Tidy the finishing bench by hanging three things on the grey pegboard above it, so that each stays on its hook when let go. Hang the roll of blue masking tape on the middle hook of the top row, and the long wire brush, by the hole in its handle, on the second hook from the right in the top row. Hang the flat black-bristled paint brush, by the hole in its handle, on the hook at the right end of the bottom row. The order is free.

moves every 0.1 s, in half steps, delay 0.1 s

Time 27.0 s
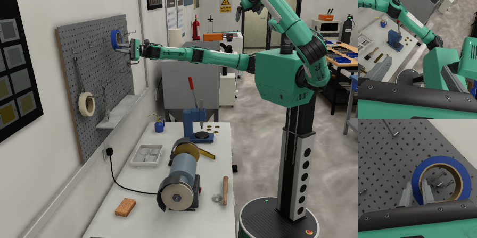C522 R410560666408479468503414551018e526589750 L586528651496566575594477525110e636557565

R492532501
R500526500
R504520501
R504510501
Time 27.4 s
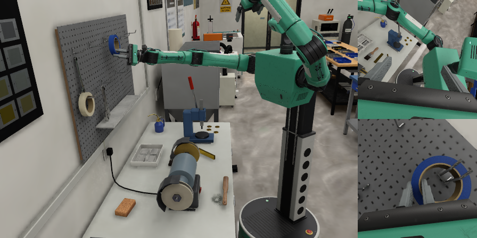C522 R408567666408479468503414551018e525593748 L586528651496566575594477525110e636557565

hold
R504496501502500500500
R506496501
hold
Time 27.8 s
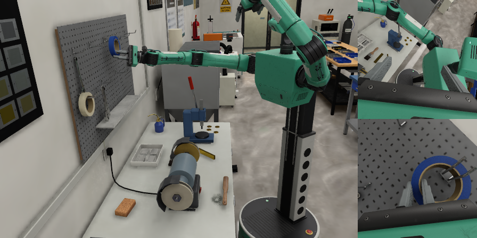C522 R408568666408479468503413550018e525594748 L586528651496566575594477525110e636557565

R504498501500500500520
R504496501
hold
hold
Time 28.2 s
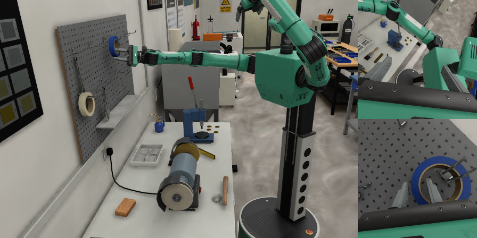C522 R408568666408479468503413550038e525594748 L586528651496566575594477525110e636557565

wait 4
R506496503
hold
hold
hold
R529498496
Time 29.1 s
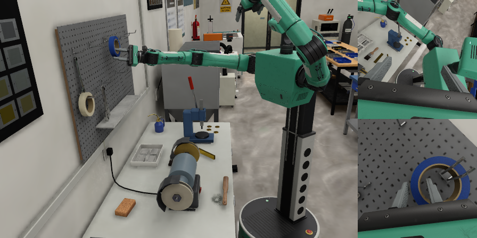C522 R408568666408479468503413550038e525593749 L586528651496566575594477525110e636557565

R554498492
R572498491
R581502488498498498500
R584520481500494488500
